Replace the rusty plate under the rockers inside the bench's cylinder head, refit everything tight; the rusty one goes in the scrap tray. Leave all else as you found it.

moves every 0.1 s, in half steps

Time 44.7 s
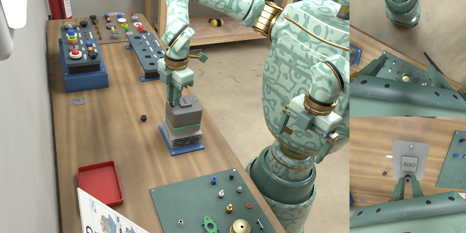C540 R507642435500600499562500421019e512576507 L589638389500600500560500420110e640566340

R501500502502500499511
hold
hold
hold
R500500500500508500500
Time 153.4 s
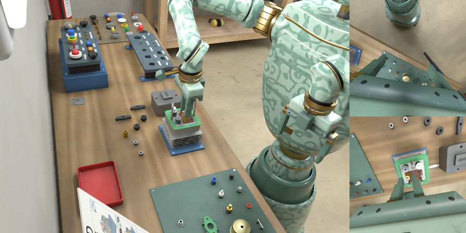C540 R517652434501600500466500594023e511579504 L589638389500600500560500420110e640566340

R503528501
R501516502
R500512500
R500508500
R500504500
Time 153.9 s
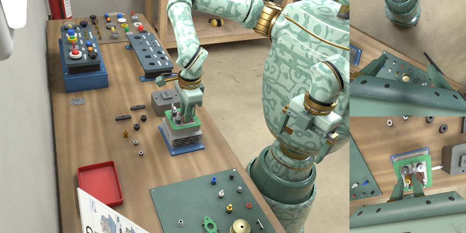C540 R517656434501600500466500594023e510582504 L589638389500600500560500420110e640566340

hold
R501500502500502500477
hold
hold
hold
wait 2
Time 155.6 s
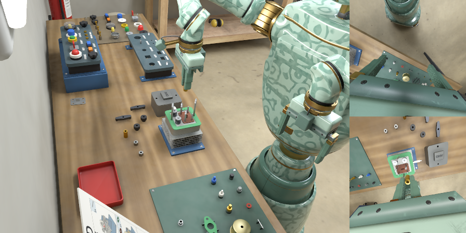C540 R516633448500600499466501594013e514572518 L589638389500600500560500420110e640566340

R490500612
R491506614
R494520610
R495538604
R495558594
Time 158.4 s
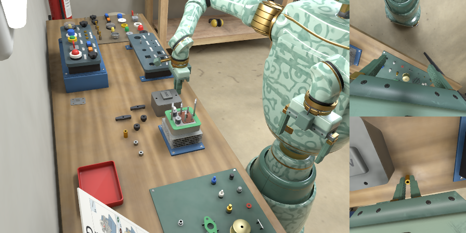C540 R512679501500600500466500594013e537603566 L589638389500600500560500420110e640566340

hold
hold
hold
R502494499
R502480499
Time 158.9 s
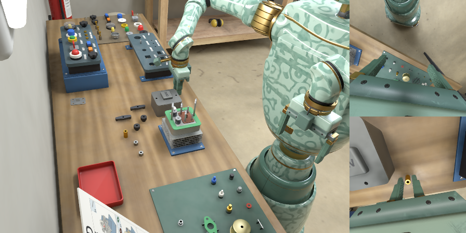C540 R512679501500600500466500594023e537603566 L589638389500600500560500420110e640566340

R502464499500494500500
R501438497500476500500
R499418488500458500500
R502410470500448500500
R503414450502444499500
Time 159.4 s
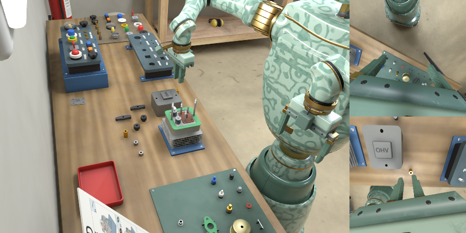C540 R512661497499600500440500580023e537602566 L589638389500600500560500420110e640566340

R505420432502444499500
R503426421501444497487
R504430418499444498500
R505434417499444498500
R509444412500444500500
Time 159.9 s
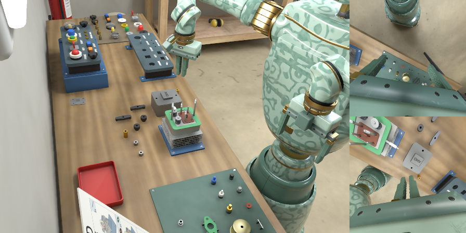C540 R513642476500600500408500540010e523590550 L589638389500600500560500420110e640566340

R510456407500444500500
R511474401500444500500
R514488397499444498500
R515496396497444499500
R516506401497446499500
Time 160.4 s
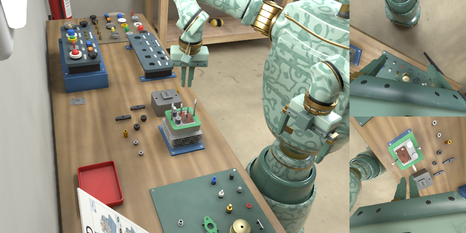C540 R517637450500600501401500489010e513580524 L589638389500600500560500420110e640566340

R515532421497450499500
R510560446498460501500e489514440
R502578474498478501500
R500578493
R499562503
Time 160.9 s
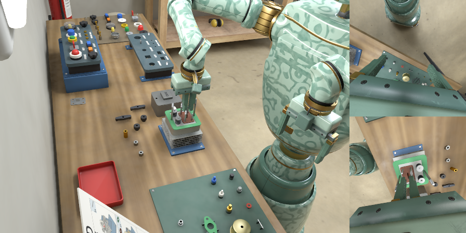C540 R519653439500600501406500466010e510585510 L589638389500600500560500420110e640566340

R501540504
R501524502500500500500
R501516502
R500510500
R499506503500500500491
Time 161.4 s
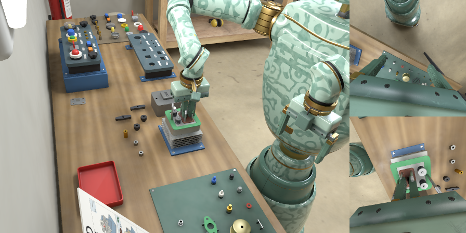C540 R519658440500600501406500466010e509588510 L589638389500600500560500420110e640566340

R501504502
hold
hold
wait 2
R503488501
R503472501
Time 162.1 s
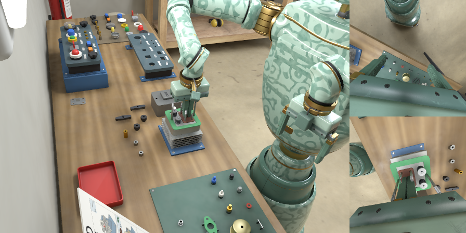C540 R519657440500600501406500466002e509588510 L589638389500600500560500420110e640566340

R503460501
R501458502
R501458502
R502456499
R502456499
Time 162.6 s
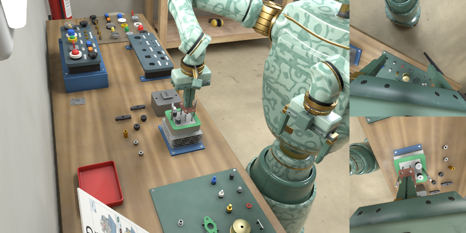C540 R519647440500600501406500466002e510583511 L589638389500600500560500420110e640566340

R502456499
R500454500
R498454501
R500458500
R501466502
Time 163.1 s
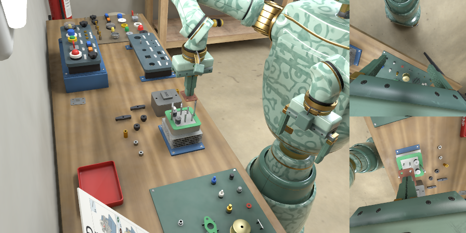C540 R519635440500600501406500466002e512577511 L589638389500600500560500420110e640566340

R500480500
R500492500
hold
hold
B501499504
B504495515
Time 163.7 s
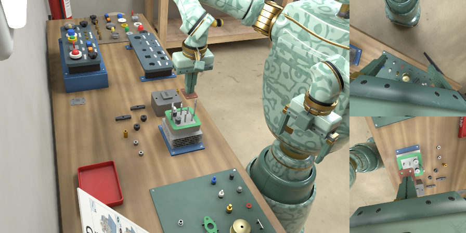C540 R519634439500600501406500465002e512576511 L589638389500600500560500420110e640566340

B508491532
B511486548
R500500500 B514483560
B517480567
B518480571
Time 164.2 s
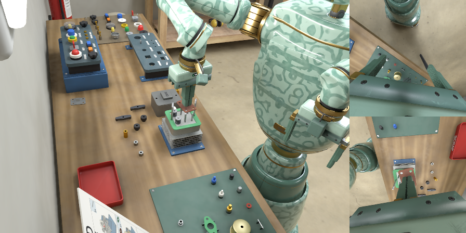C540 R516634421500600501414500450002e497576490 L595638384500600500573500432110e653566345

B518480570
B516481565
B514484555
B510488541
B506493524
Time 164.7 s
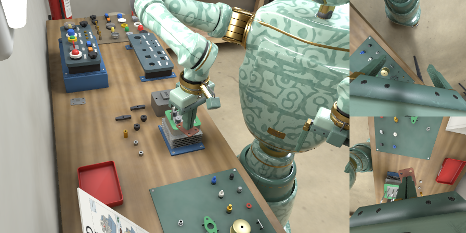C540 R517634398500600501427501432002e483576462 L601638378500600500586500449110e668566353

hold
hold
hold
hold
hold
